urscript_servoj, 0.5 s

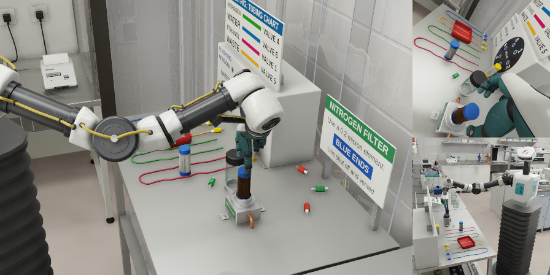R joints 45 51 57 71 -98 -66, 481 -554 165, 0 0 -100, 67 74 0, 63, tips 15 8 125, 24 86 126, 6 86 126, -10 40 66, -21 39 60. Torso joints 447. Base. Camera -372 -1217 865, 63 59 -51, 68 -73 0
servoj([0.7940, 0.8866, 0.9887, 1.2452, -1.7045, -1.1520])
rq_move(88)
set_thumb([0.015, 0.008, 0.125])
set_index([0.024, 0.086, 0.126])
set_middle([0.006, 0.086, 0.126])
set_ring([-0.010, 0.040, 0.066])
set_little([-0.021, 0.039, 0.060])
set_torso([0.447])
set_base([0.000, 0.000, 0.0000])

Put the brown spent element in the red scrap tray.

servoj([0.7688, 0.8685, 0.9455, 1.2350, -1.6604, -1.1995])
rq_move(132)
set_thumb([0.015, 0.015, 0.125])
set_index([0.024, 0.076, 0.126])
set_middle([0.006, 0.076, 0.126])
set_little([-0.021, 0.039, 0.059])
